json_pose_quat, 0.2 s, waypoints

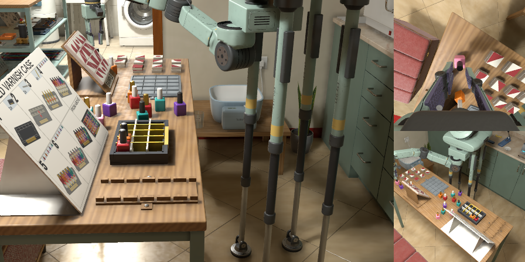R 695 -424 107, 0 1 -100, -96 -30 0, 27. Base. Camera 737 1594 562, -21 -89 -40, -97 23 1
{"arm": {"position": [0.695, -0.424, 0.107], "rotation": [0.002, -0.805, 0.593, 0.003], "gripper": 0.027}, "base": [0.000, 0.000, 0.000]}

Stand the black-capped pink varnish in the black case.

{"arm": {"position": [0.694, -0.423, 0.068]}}
